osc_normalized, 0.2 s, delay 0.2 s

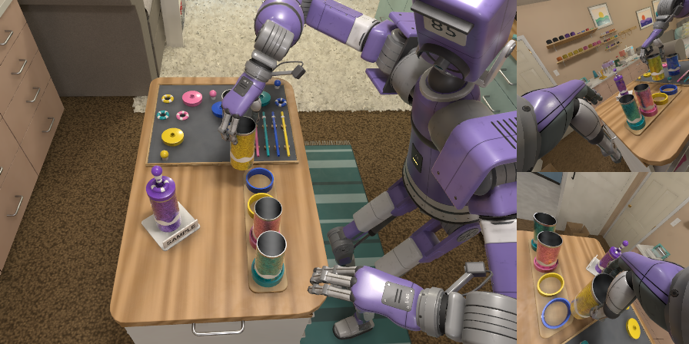R 474 -116 197, 0 0 -100, 85 52 0, 55, tips 15 10 124, 24 79 126, 6 80 125, -10 42 56. L 382 320 222, 21 -36 -91, -80 47 -37, 96, tips 15 12 123, 21 -106 124, 4 -106 125, -13 -107 122. Base. Camera 622 542 849, -18 -62 -76, -97 23 5

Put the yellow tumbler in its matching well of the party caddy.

[-0.068, 0.219, -0.074, 0.011, 0.004, 0.036, 0.17, 0.000, 0.000, 0.000, 0.000, 0.000, 0.000, 0.000, 0.000, 0.000, 0.000, 0.000, 0.000, 0.000, 0.000, 0.000, 0.000, 0.000, 0.000, -1.00, 0.000, 0.000, 0.000, 0.000, 0.000, 0.000, 0.000, 0.000, 0.000, 0.000, 0.000, 0.000, 0.000, 0.000, 0.000]
